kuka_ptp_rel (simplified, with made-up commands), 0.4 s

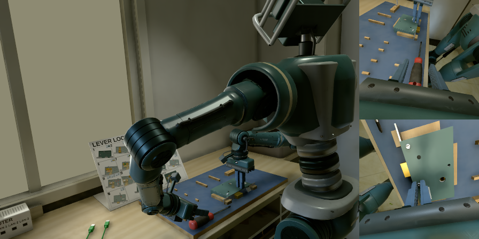R joints 32 18 -69 111 -143 103 166, 303 -27 55, 1 0 -100, 100 -1 1, 8. L joints 30 81 -83 104 -25 46 -129, 258 255 77, 0 -87 -49, -100 0 0, 50. Torso joints 487. Base. Camera -350 806 550, 76 -62 -19, -64 -77 -7

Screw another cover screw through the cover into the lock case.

R: PTP_REL {A1 -0.02, A2 0.05, A3 0.04, A4 0.28, A5 -0.03, A6 0.36, A7 0.34}
R: GRIP(22.8)
